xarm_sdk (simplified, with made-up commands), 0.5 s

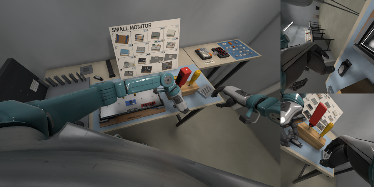R 456 -292 125, 15 7 -99, 89 41 17, 34, tips 15 23 125, 21 72 125, 4 71 125. L 421 -161 42, 33 -52 -78, 84 54 0, 20, tips 15 -23 124, 16 -71 125, 6 -43 74. Base. Head 16 58. Camera 126 19 563, 51 14 -85, 27 -96 0
right.set_servo_cartesian([455.9, -291.9, 125.0, 170.2, 0.0, 114.8])
right.set_gripper_position(299)
right.move_thumb(15.4, 22.7, 124.6)
right.move_index(20.7, 71.5, 125.1)
right.move_middle(4.3, 71.3, 125.2)
left.set_servo_cartesian([420.6, -160.6, 41.5, -179.7, 38.4, 123.0])
left.set_gripper_position(173)
left.move_thumb(15.3, -22.9, 124.1)
left.move_index(15.5, -71.5, 125.3)
left.move_middle(6.1, -43.4, 74.2)
base.move(0.0, 0.0, 0.0)
head.move(15.6, 58.1)

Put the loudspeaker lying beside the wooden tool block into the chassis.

right.set_servo_cartesian([455.9, -292.0, 125.0, 170.2, -0.1, 114.8])
right.set_gripper_position(303)
right.move_thumb(15.3, 21.8, 124.9)
right.move_index(20.7, 71.6, 125.1)
right.move_middle(4.0, 71.5, 125.0)
left.set_servo_cartesian([447.6, -147.3, 19.5, -179.9, 37.8, 122.1])
left.set_gripper_position(175)
left.move_thumb(15.1, -22.0, 124.2)
left.move_index(15.4, -71.7, 125.4)
left.move_middle(6.0, -43.5, 74.5)
